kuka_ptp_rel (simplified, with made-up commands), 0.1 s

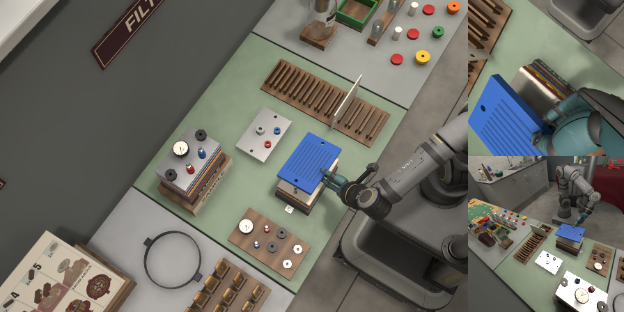R joints 51 8 116 122 -56 67 -81, 365 216 961, 97 -19 -17, -19 -7 -98, 6, tips 16 36 102, 17 56 107, 3 54 104. Torso joints 431. Base. Camera 220 682 2215, 28 -28 -92, -83 -56 -8

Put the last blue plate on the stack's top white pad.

PTP_REL {A1 -0.04, A2 -3.73, A3 -0.67, A4 0.03, A5 1.45, A6 -1.54, A7 -0.55}
GRIP(0.0)
